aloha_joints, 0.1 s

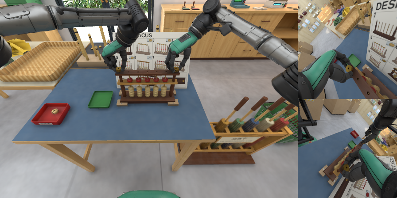R joints 97 25 -74 51 116 -93 -78, 600 -117 193, 0 1 -100, -28 96 1, 18, tips 14 29 124, 24 62 125, 6 63 125, -10 43 56, -22 42 51. L joints 117 17 -108 74 80 -105 125, 598 134 195, 1 0 -100, -27 -96 0, 18, tips 15 -29 124, 24 -63 125, 7 -62 125, -10 -43 56, -22 -42 51. Torso joints 207. Base. Camera 159 0 474, 68 0 -74, 0 -100 0
[2.046, 0.302, -1.884, 1.295, 1.390, -1.838, 2.188, 0.19, 0.015, -0.029, 0.124, 0.024, -0.063, 0.125, 0.007, -0.062, 0.125, -0.010, -0.043, 0.056, -0.022, -0.042, 0.051, 1.692, 0.443, -1.291, 0.883, 2.022, -1.622, -1.365, 0.19, 0.014, 0.029, 0.124, 0.024, 0.062, 0.125, 0.006, 0.063, 0.125, -0.010, 0.043, 0.056, -0.022, 0.042, 0.051, 0.207, 0.000, 0.000, 0.000]

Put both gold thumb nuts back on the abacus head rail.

[2.040, 0.301, -1.885, 1.293, 1.387, -1.835, 2.189, 0.03, 0.016, -0.042, 0.121, 0.023, -0.057, 0.124, 0.006, -0.056, 0.122, -0.010, -0.044, 0.055, -0.021, -0.041, 0.052, 1.687, 0.443, -1.291, 0.882, 2.020, -1.619, -1.369, 0.04, 0.014, 0.041, 0.121, 0.023, 0.057, 0.123, 0.006, 0.057, 0.123, -0.010, 0.044, 0.056, -0.022, 0.042, 0.051, 0.207, 0.000, 0.000, 0.000]
